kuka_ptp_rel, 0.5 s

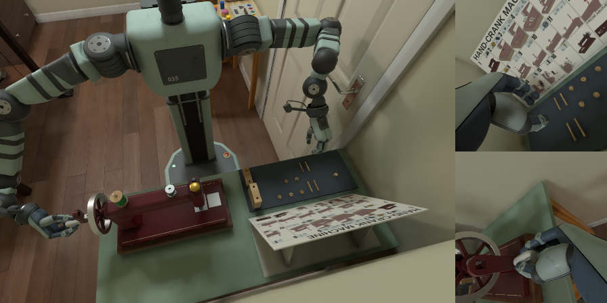R joints 73 74 55 60 -30 -65 24, 454 -420 136, 0 100 -3, 75 -2 -66, 11, tips 13 26 104, 19 50 105, 6 50 105, -8 36 47. L joints 144 97 44 134 72 26 -47, 395 375 189, 2 0 -100, -99 -16 -2, 26, tips 13 -20 104, 20 -59 105, 5 -59 105, -8 -34 55. Torso joints 782. Base. Camera 750 -8 849, -52 13 -85, 24 97 0

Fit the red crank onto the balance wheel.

R: PTP_REL {A1 -10.34, A2 -3.80, A3 10.70, A4 -6.26, A5 -2.21, A6 -2.50, A7 2.24}
R: GRIP(0.0)
L: PTP_REL {A1 0.02, A2 0.05, A3 0.03, A4 0.04, A5 0.06, A6 0.00, A7 0.01}
L: GRIP(26.1)
